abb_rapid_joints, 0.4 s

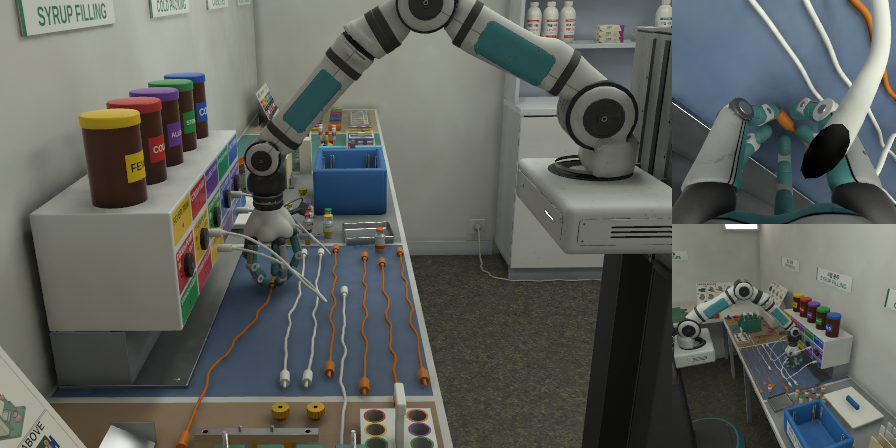R joints 7 51 87 -3 42 -91, 656 -78 826, 0 -3 -100, 7 100 -3, 33, tips 0 -24 147, 24 -7 147, 14 20 147, -14 20 147, -23 -8 146. Torso joints 697. Base. Camera 496 1192 1375, 2 -94 -33, -100 -2 -2
MoveAbsJ [6.8,51.4,86.7,-2.6,41.8,-91.0], vmax, fine, tool0;
g_MoveTo 32.6;
Set_thumb [0.0,-24.1,146.7];
Set_index [23.5,-7.5,146.6];
Set_middle [14.2,19.6,146.7];
Set_ring [-13.9,20.2,146.6];
Set_little [-22.8,-7.6,146.4];
Set_torso [697.1];
Set_base [0.0,0.0,0.0];

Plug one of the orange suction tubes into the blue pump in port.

MoveAbsJ [6.8,52.7,86.4,-2.7,40.7,-91.0], vmax, fine, tool0;
g_MoveTo 28.6;
Set_thumb [0.0,-22.1,146.2];
Set_index [21.5,-7.0,146.1];
Set_middle [12.7,17.6,146.2];
Set_ring [-12.9,18.2,146.1];
Set_little [-21.4,-6.6,145.9];
Set_base [0.1,0.0,0.0];
